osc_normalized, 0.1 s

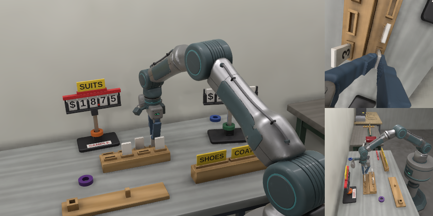R 728 -7 60, -1 0 -100, 97 -26 -1, 6. Base. Camera -397 604 747, 79 -46 -40, -52 -86 -4

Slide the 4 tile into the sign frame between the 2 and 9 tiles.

[0.001, -0.002, 0.063, 0.000, 0.000, 0.000, 1.00, 0.000, 0.000, 0.000]
